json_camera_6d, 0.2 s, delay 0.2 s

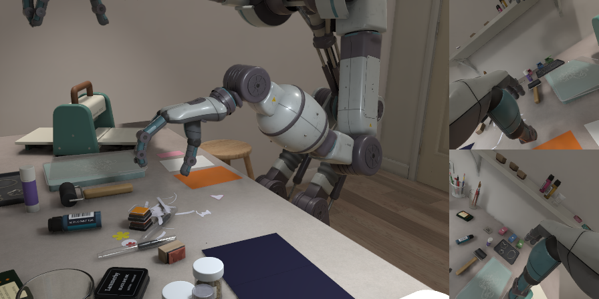R -333 -286 914, 0 96 29, -80 17 -57, 119, tips 21 -14 152, 30 130 154, 6 130 155. L -129 27 906, -34 94 7, 78 24 58, 90, tips 22 -3 153, 30 -113 155, 6 -114 154. Camera 1107, 0 -96 -29
{"right": {"position": [-0.333, -0.286, 0.914], "rotation": [0.597, 0.238, -0.766, -0.802, 0.174, -0.571], "gripper": 0.119, "thumb": [0.021, -0.014, 0.152], "index": [0.030, 0.130, 0.154], "middle": [0.006, 0.130, 0.155]}, "left": {"position": [-0.129, 0.027, 0.906], "rotation": [-0.525, -0.257, 0.812, 0.779, 0.239, 0.580], "gripper": 0.090, "thumb": [0.022, -0.003, 0.153], "index": [0.030, -0.113, 0.155], "middle": [0.006, -0.114, 0.154]}}

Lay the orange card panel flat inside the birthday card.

{"right": {"position": [-0.333, -0.286, 0.914], "rotation": [0.597, 0.238, -0.766, -0.802, 0.174, -0.571], "gripper": 0.119, "thumb": [0.021, -0.014, 0.152], "index": [0.030, 0.130, 0.154], "middle": [0.006, 0.130, 0.155]}, "left": {"position": [-0.143, 0.036, 0.925], "rotation": [-0.515, -0.262, 0.816, 0.780, 0.250, 0.573], "gripper": 0.090, "thumb": [0.022, -0.003, 0.153], "index": [0.029, -0.113, 0.155], "middle": [0.006, -0.114, 0.154]}}
